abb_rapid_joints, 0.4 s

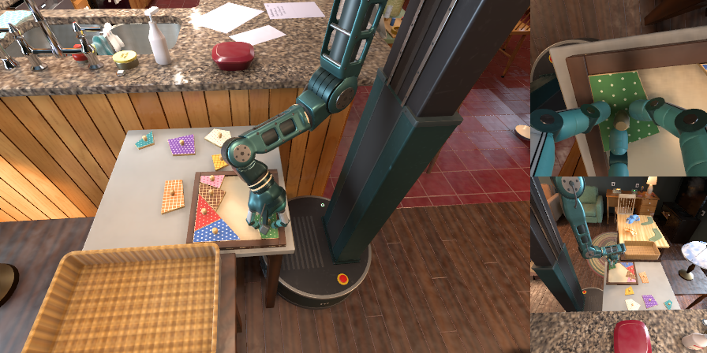R joints -28 -2 83 39 -101 67, 257 176 775, -6 2 -100, 78 -62 -6, 22, tips 0 -18 152, 18 10 152, -16 9 153. Torso joints 782. Base. Camera 310 537 1414, -7 -63 -77, -100 9 2
MoveAbsJ [-27.5,-1.9,83.5,39.1,-100.6,67.4], vmax, fine, tool0;
g_MoveTo 21.7;
Set_thumb [0.0,-18.3,152.3];
Set_index [17.8,10.3,152.0];
Set_middle [-16.1,9.3,152.6];
Set_torso [782.1];
Set_base [0.0,0.0,0.0];

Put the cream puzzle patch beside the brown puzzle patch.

MoveAbsJ [-27.3,-2.3,86.2,39.3,-102.5,68.8], vmax, fine, tool0;
g_MoveTo 29.5;
Set_thumb [0.0,-22.4,152.3];
Set_index [20.0,12.0,152.0];
Set_middle [-20.1,11.9,152.6];
